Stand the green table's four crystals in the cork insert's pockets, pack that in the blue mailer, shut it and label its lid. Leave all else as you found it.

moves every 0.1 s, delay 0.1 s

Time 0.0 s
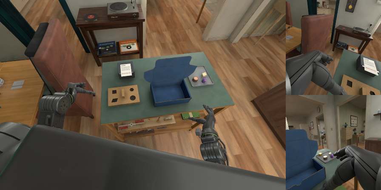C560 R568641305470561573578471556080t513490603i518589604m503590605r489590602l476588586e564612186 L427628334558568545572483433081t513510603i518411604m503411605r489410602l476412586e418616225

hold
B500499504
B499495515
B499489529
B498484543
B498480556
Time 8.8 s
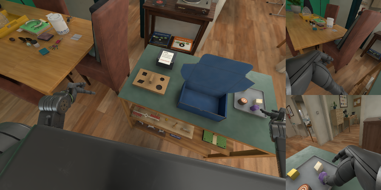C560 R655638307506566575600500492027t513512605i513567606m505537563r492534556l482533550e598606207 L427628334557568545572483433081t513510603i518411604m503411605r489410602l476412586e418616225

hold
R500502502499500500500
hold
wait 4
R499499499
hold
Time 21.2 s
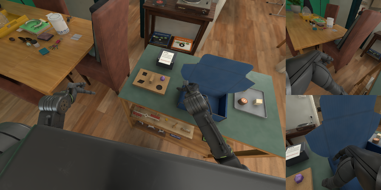C560 R557628334461568561588509546036t513505605i513573606m505536562r492534555l482533550e588617229 L427629334558568545572483433081t513510603i518411604m503411605r489410602l476412586e418616225

R569498471499491504500e563451456
R569498472500493503500e556446457
R568498472500495501500
R568498472501497499500
R567499473502499497500
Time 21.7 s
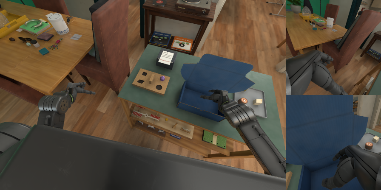C560 R585628323451567556582514555036t513505605i513573606m505536562r492534555l482533550e609596211 L427628334558568545572483433081t513510603i518411604m503411605r489410602l476412586e418616225

R566499473503502496500
R566500474503503495500
R567501475503504494500e509466476
R569502479503504493500e508470484
R570505484503504494500e510472494
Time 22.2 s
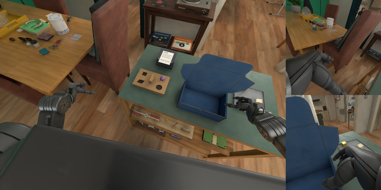C560 R612628313456567559584507554036t513505605i513573606m505536562r492534555l482533550e616579200 L427628334558568545572483433081t513510603i518411604m503411605r489410602l476412586e418616225

R570508492503503495500
R569513502502501496500
R562514509501500497500
R549513513500499498500
R538511513
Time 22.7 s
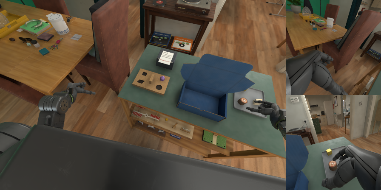C560 R640633313460567562584501554036t513505605i513573606m505536562r492534555l482533550e622569209 L427628334557568545572484433081t513510603i518411604m503411605r489410602l476412586e417616225

R530511513500499499500
R525512512
R517515514
R508517513
R501513510
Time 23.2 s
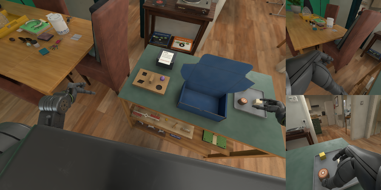C560 R650639318459567562584501555036t513505605i513573606m505536562r492534555l482533550e625568222 L427628334557568545572484433081t513510603i518411604m503411605r489410602l476412586e417616225

hold
hold
hold
hold
hold
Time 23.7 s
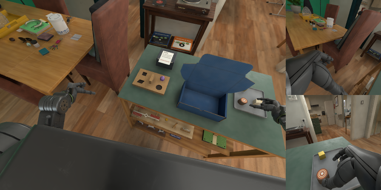C560 R649641320460568562584500554036t513505605i513573606m505536562r492534555l482533550e624570223 L427628334557568545572483433081t513510603i518411604m503411605r489410602l476412586e417616225

R499499500
R498499500
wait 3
R494505504500500499500
R491512509
R488518513
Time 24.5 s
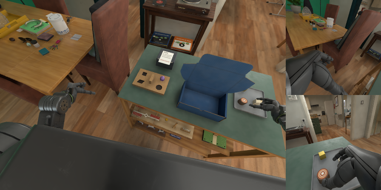C560 R648642321460568562584500554036t513505605i513573606m505536562r492534555l482533550e624572224 L427628334557568545572483433081t513510603i518411604m503411605r489410602l476412586e417616225

R488520515
R489520514
R491517513
R494512508
hold
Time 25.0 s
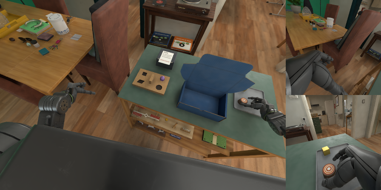C560 R645650326460568562584500555036t513505605i513573606m505536562r492534555l482533550e621580228 L427628334557568545572483433081t513510603i518411604m503411605r489410602l476412586e417616225

hold
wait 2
Rt500504500i500497500
hold
Rt500504500i500497500
Rt500504500i500497500
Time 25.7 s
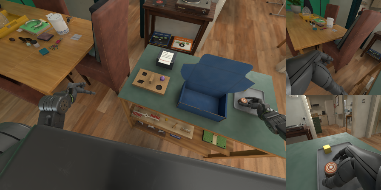C560 R644651327460568562584500554032t513509605i513570606m505536562r492534555l482533550e620581229 L427628334557568545572483433081t513510603i518411604m503411605r489410602l476412586e417616225

Rt500504500i500497500
Rt500504500i500496500
Rt500504500i500495500
Rt500504500i500495500
Rt500504500i500494500
Rt500504500i500494500
Rt500501499i500497499
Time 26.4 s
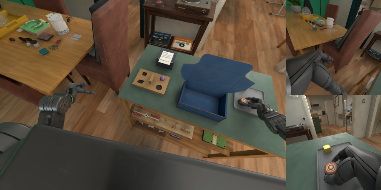C560 R644651327460568562584500554021t513515605i513563606m505536562r492534555l482533550e620581229 L427628334557568545572483433081t513510603i518411604m503411605r489410602l476412586e417616225

Rt500509498i501490498m500500499r500500499
Rt501517496i502483495m500500497r500500498l500500498
Rt501522495i502479494l501500498
R499492499m500500497r500500497
R499480499m500500497l501501498
R494467495500499500500t502521494r500500498
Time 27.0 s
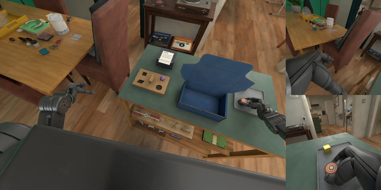C560 R644649327460568562584500554019t512516604i512561605m505536558r492533552l483533547e621579228 L427628334557568545572483433081t513510603i518411604m503411605r489410602l476412586e417616225

R485456488500498500500m500500497r500500498l500500498
R473455480500496500500e508469465
R462462473500495500500t502521495m500500497r500500498l500500498
R453471469500493500500
R446479467500492500500
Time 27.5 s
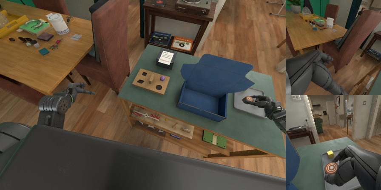C560 R634634319458569559582500558019t512517604i512561605m505536554r492533550l482533545e623570215 L427628334557568545572483433081t513510603i518411604m503411605r489410602l476412586e417616225

R441482468501491500500m500501499r500501498l500501499
R436485474501491501500
R433487482501491501500
R431490492502491501500e492511487
R430493502502491502500e494517499
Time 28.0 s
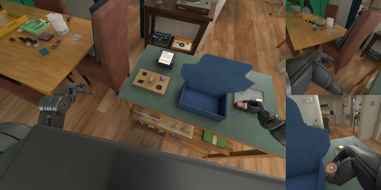C560 R612629310452568555575500566020t512517604i512561605m505537553r492534548l482534544e620570202 L427628334557568545572484433081t513510603i518411604m503411605r489410602l476412586e418616225

R430496511502491503500r499501499l500501499e496523511
R430497518502491503500e496529519
R431499522502492503500
R432499525502492502500
R432499526502492502500
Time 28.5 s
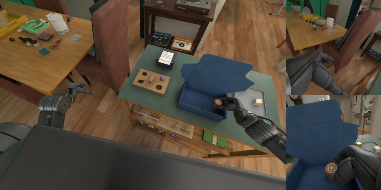C560 R582628316444565551567500574020t512517604i512561605m505537553r491535547l482535543e617582208 L427628334557568545573483433081t513510603i518411604m503411605r489410602l476412586e418616225

R432500527502491502500
R431500528502491502500
R432501530501491502500e472544542
R433503532501491501500e469540546
R435505534500491501500e467536550
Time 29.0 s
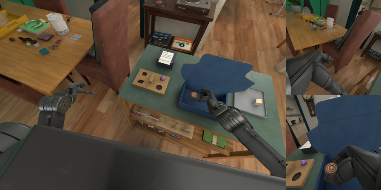C560 R558628326438563546560500580020t512517604i512561605m505537553r491535547l482535543e607601223 L427628334557568545573483433081t513510603i518411604m503411605r489410602l476412586e418616225

R437508537500491499500e464532552
R440510540499492498500e462527554
R445514542498492496500
R451518542498493495500
R459523538497493495500
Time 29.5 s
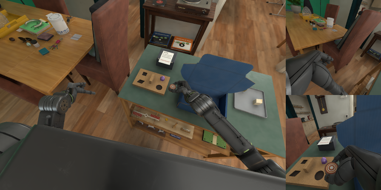C560 R533634343434565537550500587020t512517604i512561605m505537553r491535547l482535543e592612244 L427629333557568545573483433081t513510603i518411604m503411605r489410602l476412586e418616225

R467527531498495496500
R479530519
R489528509
R496519502500499499500
hold
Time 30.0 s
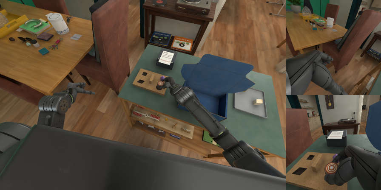C560 R524645351435568533546500589020t512517604i512561605m505537553r491535547l482535543e583615252 L427629333557568545572483433081t513510603i518411604m503411605r489410602l476412586e418616224

R500503499
hold
hold
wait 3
R502499499
hold
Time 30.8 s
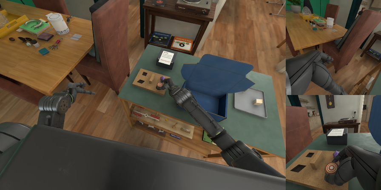C560 R524646351435569533545500589020t512517604i512561605m505537553r491535547l482535543e583615252 L427629333557568545572483433081t513510603i518411604m503411605r489410602l476412586e418616224

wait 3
R500500499
R498501500
R497502500500500501500t501521494r500501500
R498503500
R499504500
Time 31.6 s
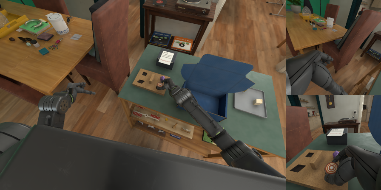C560 R524646352435568533545500589020t512517604i512561605m505537553r491535547l482535543e582615252 L427629333557568545572483433081t513510603i518411604m503411605r489410602l476412586e418616224

R500505499
R500506499
R500506499
R500506499
R500506499
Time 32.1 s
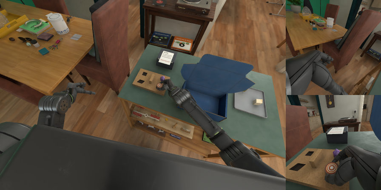C560 R524649352434568533545500589019t512517604i512561605m505537553r491536547l482535543e581615252 L427629333557568545572483433081t513510603i518411604m503411605r489410602l476412586e418616224

R500505499
hold
hold
R501501499
hold
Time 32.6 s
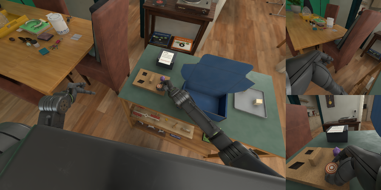C560 R524650352434568533545500589019t512517604i512561605m505537553r491536547l482535543e581616252 L427629334558568545572483433081t513510603i518411604m503411605r489410602l476412586e418616225

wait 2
R500500499e486509492
Re472516484
Re459521479
Re451520478
Re445517480
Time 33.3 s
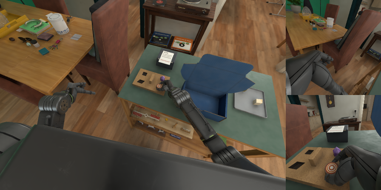C560 R524650352434568532545501589019t512517604i512561605m505537553r491536547l482535543e571621247 L427628333557568545572483433081t513510603i518411604m503411605r489410602l476412586e418616225

Rt501511498i502489498e453512485
Rt501500500i500499500
Rt500499500i500501500
Rt500498500i500501500
Rt500498500i500502500
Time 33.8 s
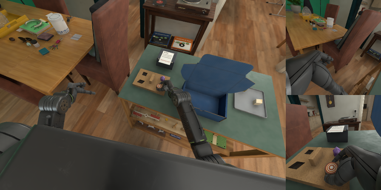C560 R524651352434568533545501589023t512514604i512564605m505537553r491536547l482535543e559624243 L427629333558568545572483433081t513510603i518411604m503411605r489410602l476412586e418616225

Rt500498500i500502500
Rt500492500i500508500m500499503r500500502l500498502
Ri500508500m500499506r500499503l500499502
Rm500499506r500498506l501498505
Rm500500505l500500503
Rm500500504r500500503l500500502
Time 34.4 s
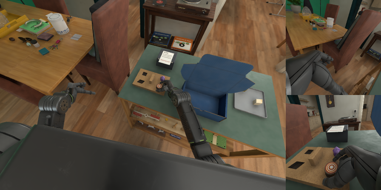C560 R524651352435568533545500589034t512507604i512572605m505536560r491534552l482533547e559624243 L427629333558568545572483433081t513510603i518411604m503411605r489410602l476412586e418616225

Rr500500502l500500501
R501492499r500500502l500500501e508499501
R502479498l500500501e518497504
R509466492501500501500l500500501e529495500
R522457482502500502500r500500501e537494489
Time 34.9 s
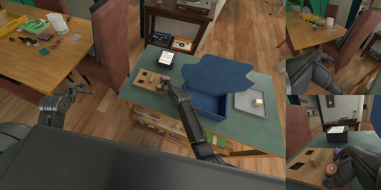C560 R525646351435568533545500589035t512506604i512572605m505536562r491534555l481533548e563623244 L427629333558568545572483433081t513510603i518411604m503411605r489410602l476412586e418616225

R535456471502500504500l501500501e544493477
R545459463503500505500
R551463459503499506500
R553465457503499506500
R553465457503499506500l500499501
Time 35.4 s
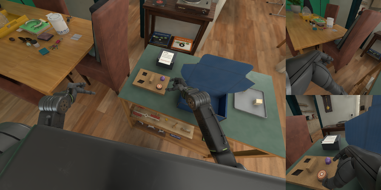C560 R541630338431563536546500589035t512506604i512572605m505536562r491534556l482533549e582619231 L427629334558568545572483433081t513510603i518411604m503411605r489410602l476412586e418616225

R553465457503499506500
R553466456503499506500
R554466456503499506500
R553466456503499506500e546446449
R553465457503499506500e541439449
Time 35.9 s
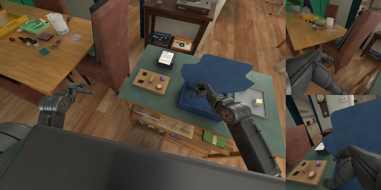C560 R561617323426556537545500589035t512506604i512572605m505536562r491534556l482532550e602604211 L427628334558568545572483433081t513510603i518411604m503411605r489410602l476412586e418616225

R552465458503499506500e533435450
R551465459503499506500e521441452
R546468464503500505500e506458457
R539473470503500504500e494480465
R528481478503500503500e489494475
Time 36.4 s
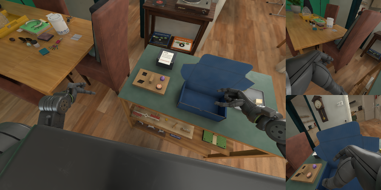C560 R580604307422549539545501589035t512506604i512572605m505536562r491534556l482532550e609584193 L427629334558568545572483433081t513510603i518411604m503411605r489410602l476412586e418616225

R517489487
hold
hold
hold
hold
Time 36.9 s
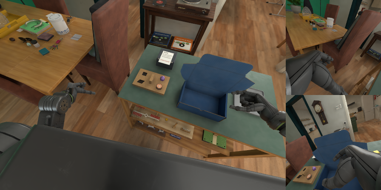C560 R586600303421547540545500590035t512506604i512572605m505536562r491534556l482532550e607584190 L427628334557568545572483433081t513510603i518411604m503411605r489410602l476412586e418616225

L502494499502504499500
L505489499503509498500
L509481499505514496500
L512477499507518495500
L514473499508520495500
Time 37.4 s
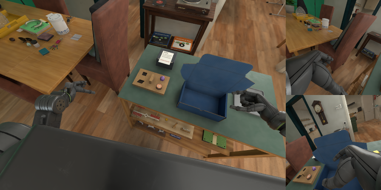C560 R586600303421547540545500589035t512506604i512572605m505536562r491534556l482532550e607584190 L431623333566563540561485422081t513510603i518411604m503410605r489410602l476412586e412613225

L515471499508521495500
L515471499508522495500
L515471499508522494500
L515471500508522494500
L515471500508522494500
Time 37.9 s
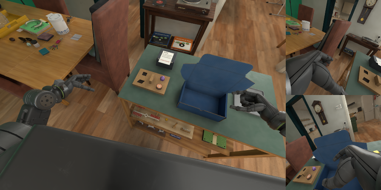C560 R586600303421547540545500589035t512506604i512572605m505536562r491534556l482532550e607584190 L437612332579556526537490407081t513510603i518411604m503410605r489410602l476412586e399605228

L515471500508522494500
L515473500508521494500
L513477499507518495500
L510482499506514496500
L506488499
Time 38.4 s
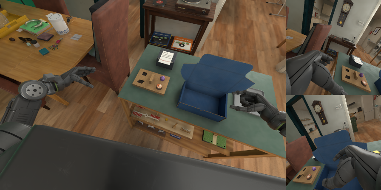C560 R586600303421547540545500589035t512506604i512572605m505536562r491534556l482532550e607584190 L443602332587548508510499400081t513510603i518411604m503410605r489410602l476412586e393601234

hold
hold
L500499500
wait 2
B500498499
B500493496
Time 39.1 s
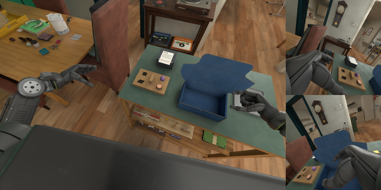C560 R586600303421547540545500589035t512506604i512572605m505536562r491534556l482532550e608584190 L444600332588547506507500400081t513510603i518411604m503410605r489410602l476412586e393601235

B501486492
B501478488
B502470483
B502463479
B502457475
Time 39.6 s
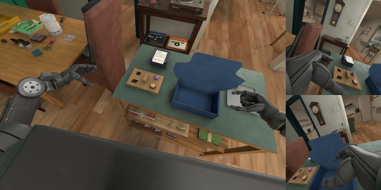C560 R587600302421547540545499589035t512506604i512572605m505536562r491534556l482532550e610584188 L444600332588547506507500400081t513510603i518411604m503410605r489410602l476412586e396601236

R501500499 B501450472
B502445469
B502440466
B502436464
B502432462
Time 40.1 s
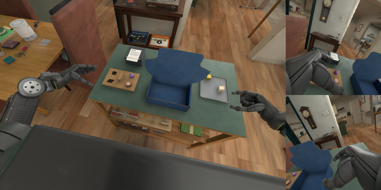C560 R586600302421547540545500589035t512506604i512572605m505536562r491534556l482532550e611584187 L444600332588547506507500400081t513510603i518411604m503410605r489410602l476412586e397601236

B502430460
B502428459
B502427459
B502427459
B501428459
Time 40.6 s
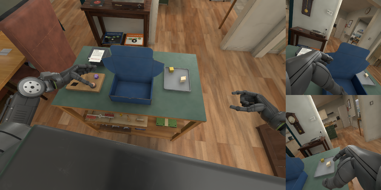C560 R586600302421547540545500589035t512506604i512572605m505536562r491534556l482532550e610584187 L444600332588547506507500400081t513510603i518411604m503410605r489410602l476412586e397601236

B501430460
B502433462
B502436464
B502440466
B502445468
